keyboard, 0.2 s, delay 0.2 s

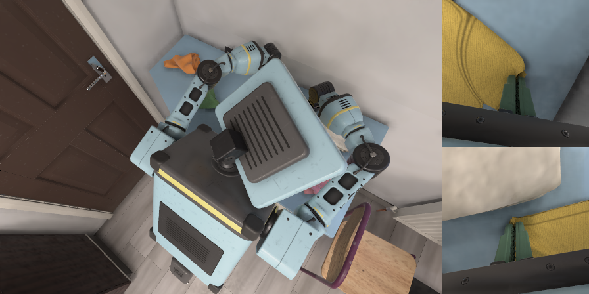R 319 912 508, 0 100 1, -59 1 -81, 4. L 148 912 725, 1 100 1, 59 -1 81, 2. Base. Camera 1746, -10 92 38, 99 10 0

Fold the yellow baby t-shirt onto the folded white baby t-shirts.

R> x3 L> d1 x1
